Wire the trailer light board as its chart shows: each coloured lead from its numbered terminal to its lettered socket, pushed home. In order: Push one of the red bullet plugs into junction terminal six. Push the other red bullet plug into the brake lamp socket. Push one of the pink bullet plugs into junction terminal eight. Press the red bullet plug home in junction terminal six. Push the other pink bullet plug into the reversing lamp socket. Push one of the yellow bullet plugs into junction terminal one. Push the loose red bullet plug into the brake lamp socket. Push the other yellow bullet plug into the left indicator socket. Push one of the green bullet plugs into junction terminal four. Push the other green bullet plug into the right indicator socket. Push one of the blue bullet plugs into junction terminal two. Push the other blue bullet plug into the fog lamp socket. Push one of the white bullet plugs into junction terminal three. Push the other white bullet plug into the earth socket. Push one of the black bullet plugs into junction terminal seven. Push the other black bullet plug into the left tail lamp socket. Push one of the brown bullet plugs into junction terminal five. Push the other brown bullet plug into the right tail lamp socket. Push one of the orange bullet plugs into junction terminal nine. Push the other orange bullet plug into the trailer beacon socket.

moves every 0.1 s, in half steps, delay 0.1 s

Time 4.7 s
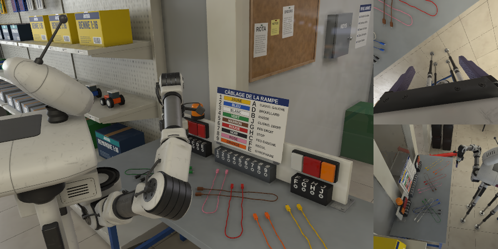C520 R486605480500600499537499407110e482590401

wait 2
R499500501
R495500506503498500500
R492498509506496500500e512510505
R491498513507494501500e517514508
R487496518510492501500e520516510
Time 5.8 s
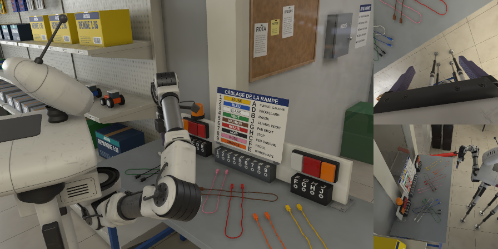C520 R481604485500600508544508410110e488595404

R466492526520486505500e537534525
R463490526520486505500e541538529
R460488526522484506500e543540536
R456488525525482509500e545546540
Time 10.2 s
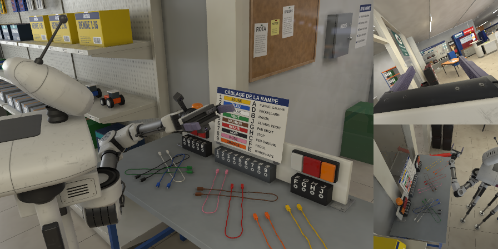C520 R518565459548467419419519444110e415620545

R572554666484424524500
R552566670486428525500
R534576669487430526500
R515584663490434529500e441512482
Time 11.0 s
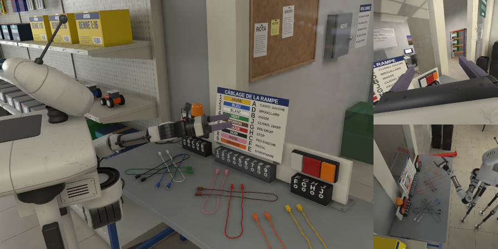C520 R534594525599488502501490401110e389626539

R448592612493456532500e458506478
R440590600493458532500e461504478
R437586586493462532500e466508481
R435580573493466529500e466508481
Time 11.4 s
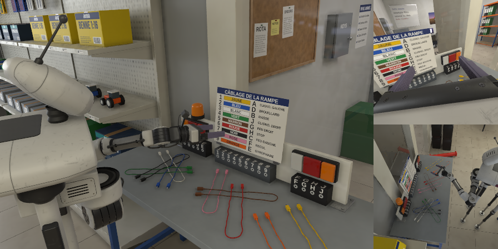C520 R522615551592512536538489408110e378628533

R436574563492470527500e471504482
R436568553493474526500e473502482
R440560543493478523500e478500483
R445554534494480522500e478502486
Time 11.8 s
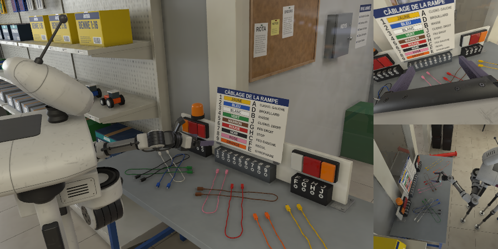C520 R509630563579531553557494418110e373630530

R451546528495482517500e482500487
R459540522495486514500e485506490
R466532518496488513500e493504493
R472522513496490510500e494498495
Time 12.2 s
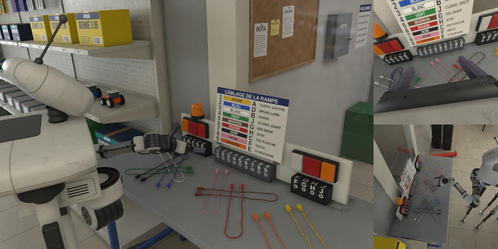C520 R499639569569541560566498425110e369631527

R481516507496494507500e496500496
R489510503e496500496
Re499502499
hold
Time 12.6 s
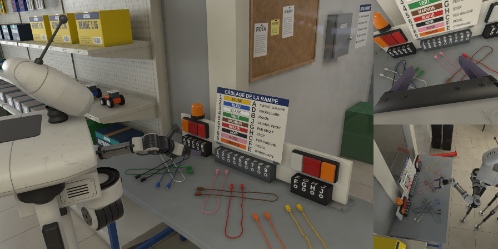C520 R496642570565545561569499428110e369631527

hold
R527522497493488510488
R555546495484476518468
R586568491476466524500e651456584
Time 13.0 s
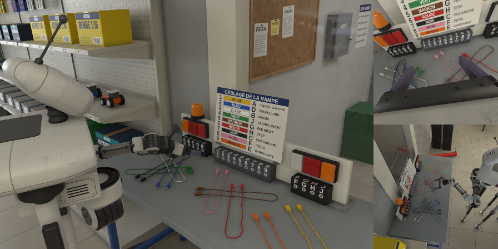C520 R497643570562548562571500430110e371630529

R599580489469458526460e684460579
R605584487465454525467e700478564
R607586488462454522462e701498540
R607586488459454519500e689520519
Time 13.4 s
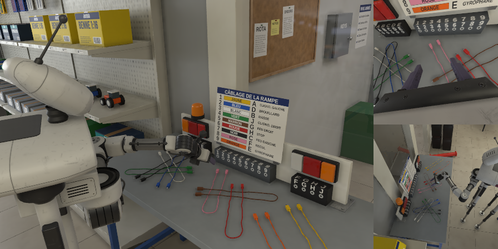C520 R519660568531572562589500455056e416624546

R603582487460456515479e674530500
R587572487467462510500
R567556491473472506500
R538530496485484502500
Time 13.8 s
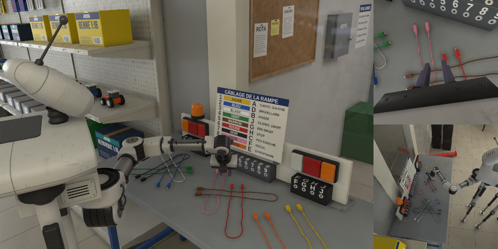C520 R538676566507588546598501482028e445630545

hold
hold
hold
R500500500
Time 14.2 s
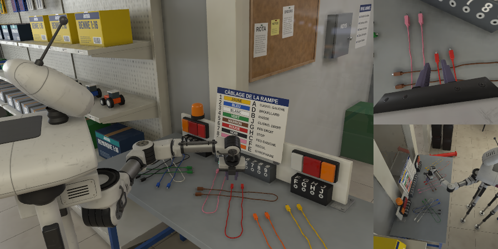C520 R541678566505590542599501487028e448631544

hold
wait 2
R503522508500504500500
R505542515500510500500
R505552521500512500500e497520503
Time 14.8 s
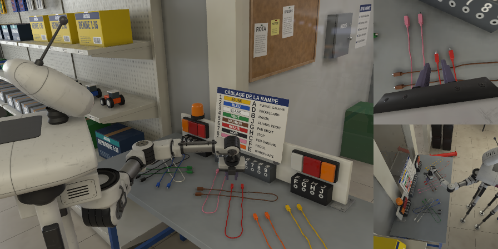C520 R542681566506590542599501485028e447634545

R505548518500510500500
R503542511
R502538504
R500526503
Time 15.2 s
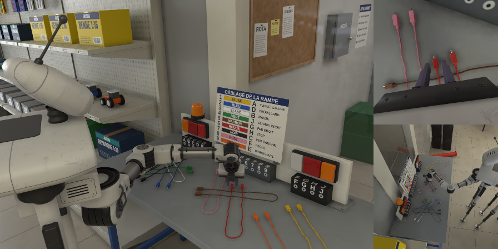C520 R543690570508590542598501480028e447636545

R501516501
R501512501500500500473
hold
hold
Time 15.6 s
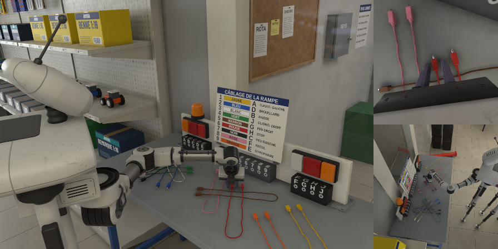C520 R543692570509590542598500479028e447638545

hold
R500512500499500501500
hold
R492510503
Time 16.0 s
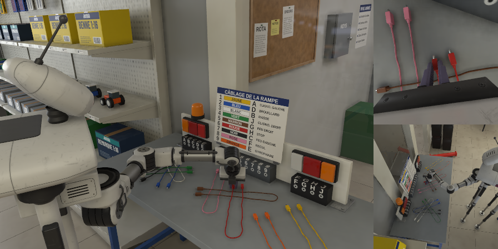C520 R544692569510590542598499479012e448638544

hold
hold
hold
R495478503
R496446507500504503500e497466503
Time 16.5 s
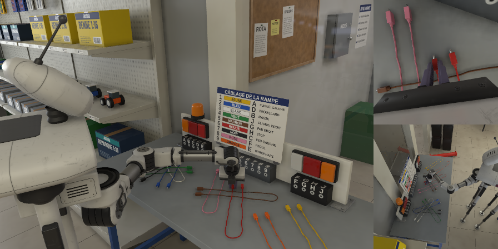C520 R543692570510590542598499479012e447639545

R507422519500522500500
R512428532500542500500
R517458547500560500500
R523488558501568499500
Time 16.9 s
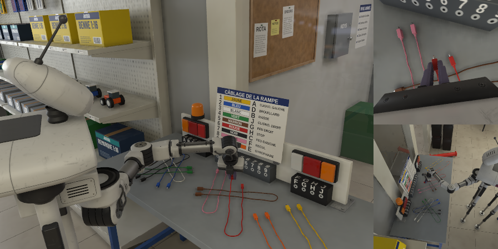C520 R544680573514590540594501465012e445632545

R532514563501562499500e496516502
R540524563503548497500e517516496
R543532551501530499500
R538532539501514499500
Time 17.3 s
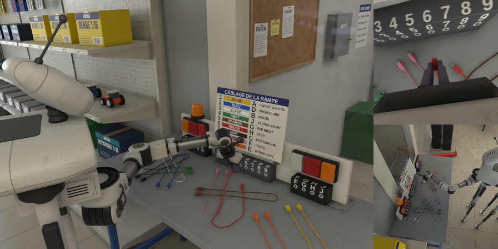C520 R550680585530590531572500430012e444635545

R524520521
hold
R500500500
hold
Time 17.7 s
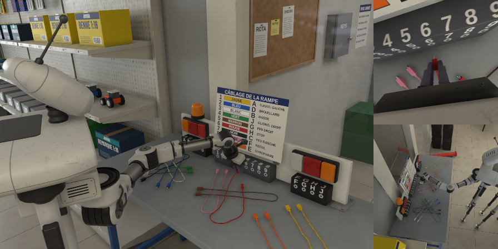C520 R555685591533590530567500426012e450637544

hold
hold
R509498508503500497500
R518496516505500494500
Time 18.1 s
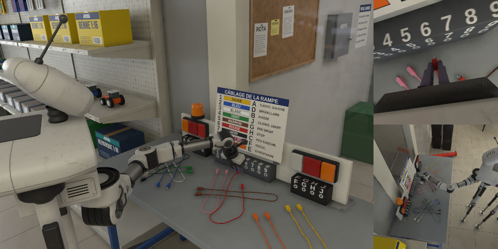C520 R555684591533589531567500426012e450638544

R519496517507500493500
R515498513505500494500
R512498511
R510500509
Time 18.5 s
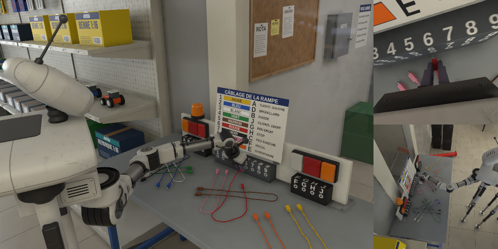C520 R558684594537587533567500426012e451638543

R510500509
R510500509
R511500512503500500500
R512500513
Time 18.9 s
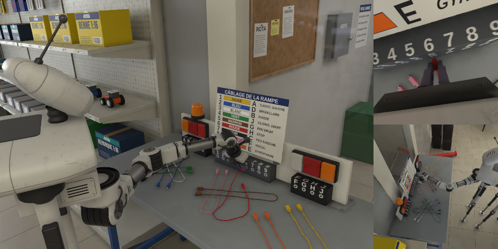C520 R560684595537587533567500426012e455638542

R514500515
R515500516
hold
hold
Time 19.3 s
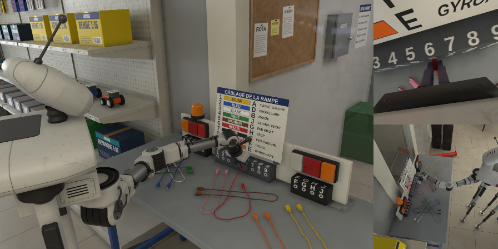C520 R562684597536587533567501426012e458638541

R503500505
R499502501
R497500500
R497500500
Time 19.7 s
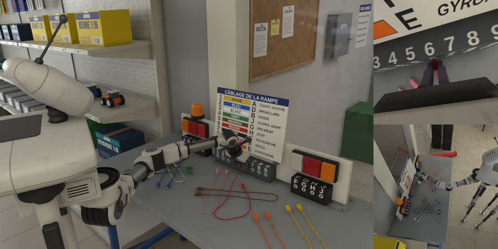C520 R562684597537587534567501426012e457638542

hold
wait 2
R497500500499500501512
hold
hold
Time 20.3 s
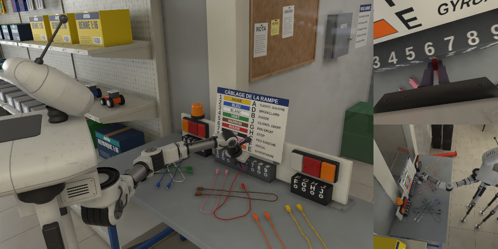C520 R562684597537586534567501426012e456638542

hold
hold
hold
R494488492e490486505
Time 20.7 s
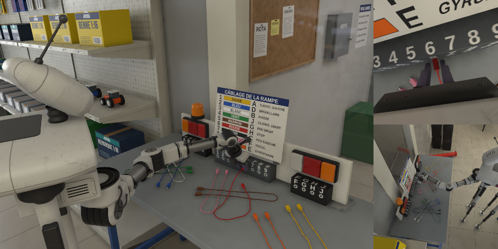C520 R561684597537587534567501426024e456638542

R480464480500498500500
R471450458500486500500
R471456431496464502500
R479474406495442503503e501466499
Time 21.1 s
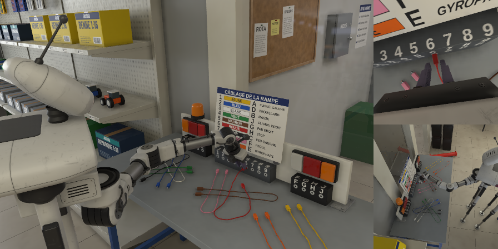C520 R558678593535587535570501428024e451635544

R487492392492426506500e538470488
R491502393493424505504e551478482
R493506408493434505500
R494506438495454503500
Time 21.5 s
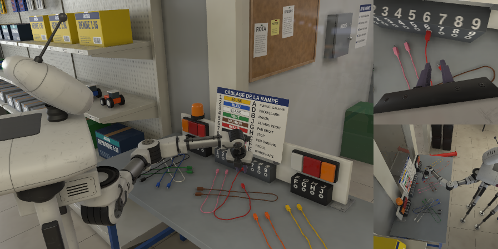C520 R555675572515589543594500466024e455629542

R498498469496476502500
hold
hold
hold
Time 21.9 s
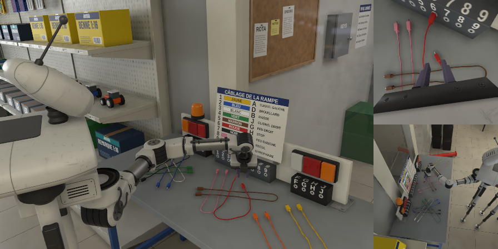C520 R554675564505590542599501487028e460629540

hold
hold
R505526507500484500500
R508550512500470500500
R508564515500464500500
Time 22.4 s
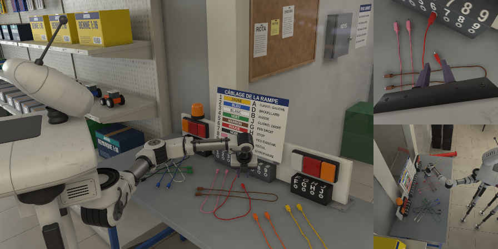C520 R554677565504591542600501490028e462630540

R507556517501470499500
R502546513501482499500e518516492
R502536507
R499526504
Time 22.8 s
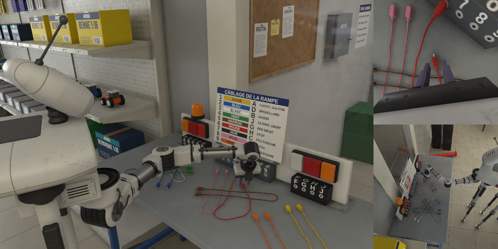C520 R556689568495591542599500511028e468636537

R500518500500500500472
hold
R500504500
hold
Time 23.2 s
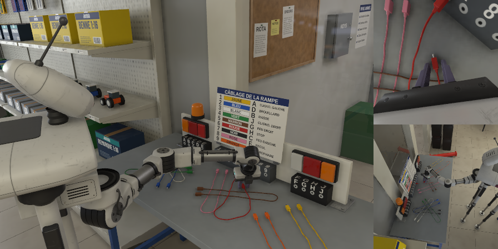C520 R555692568495590542599500512028e468637537

hold
hold
hold
hold
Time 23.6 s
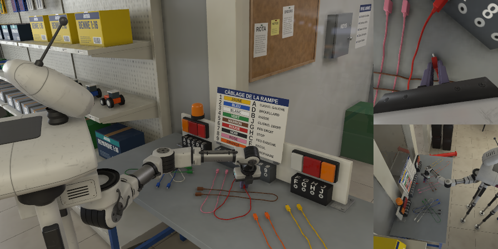C520 R556692568495590543599500511012e468637537

R499470501
R500436497
R506414478500506500500
R510424453500512500500e499460499
R517450427500520500500e505468497
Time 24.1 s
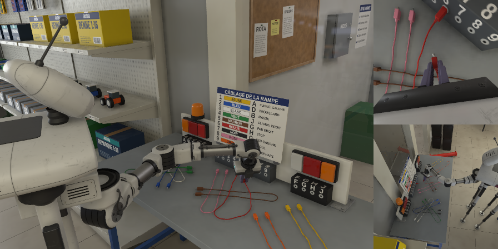C520 R556680565496590542600500509012e468631537

R522478407501524501500e507486495
R522498394500526500500e514496494
R522500391500526500500e515498492
R523500390499528501500e522500487
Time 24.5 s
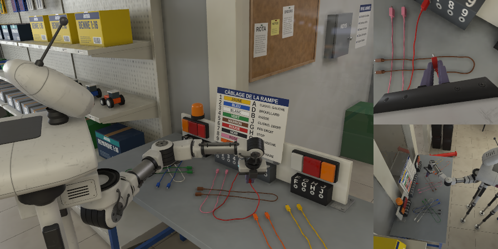C520 R560676546503590543600500492012e470629536

R525498388499528501500e525496484
R523500387500528500500e530498481
R523500387500528500500e531502480
R526500384500530500500e535498475
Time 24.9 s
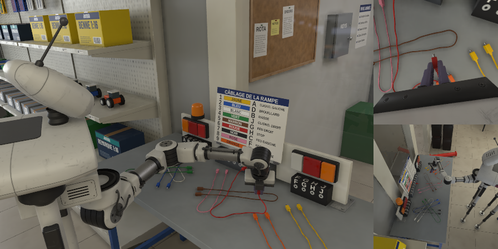C520 R565676526510590542597501475012e474628533

R526500384500530500500e538500472
R525500382500530500500e543498466
R526500381497530500500e547502462
R526500378500530500500e550502456
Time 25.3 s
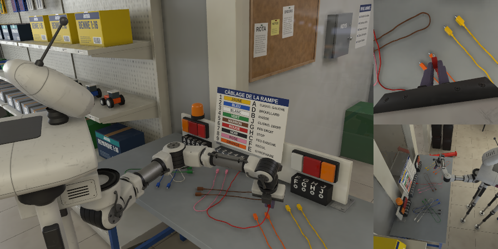C520 R570675503519590540589501455012e482628528

R527500377500532500500e551500452
R526500375500532500500e548496449
R527500374499532499500e551498443
R528500372500532500500e550500438
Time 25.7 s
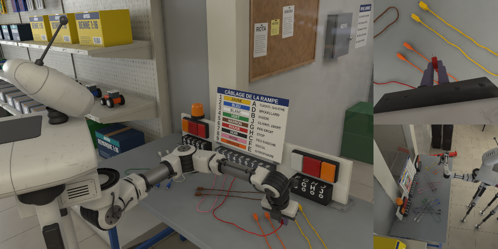C520 R576675474528590534576501435012e495628515

R530498371500532500500e550500432
R528500370500534500500e546502431
R527498368499534499500e544502427
R528500367499534499500e542500420
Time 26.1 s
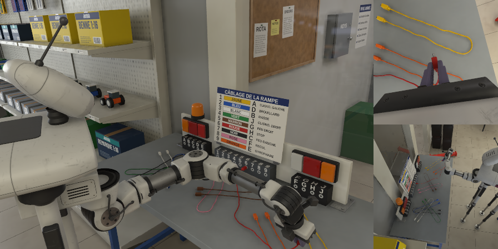C520 R581675451534590527561501421012e503628504

R528500370499532499500e539498414
R526500387500528500500
R519498413500522500500
R510500447499514499500
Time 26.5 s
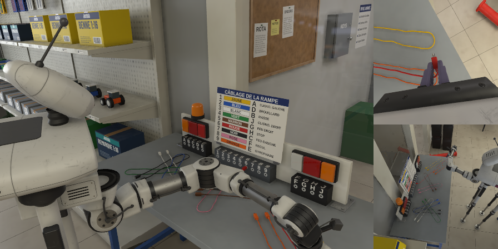C520 R587675424539590519540502408012e512628485

hold
hold
hold
R489496509496500499500
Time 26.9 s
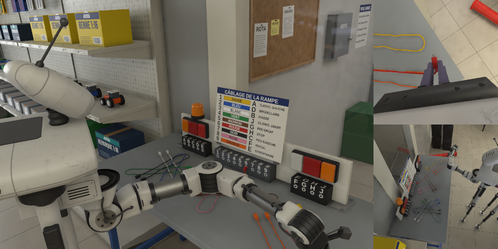C520 R588675420541590517536502407012e512628484

R480494528494500497500
R475494540e480498555
R477496541e480494549
R485498529
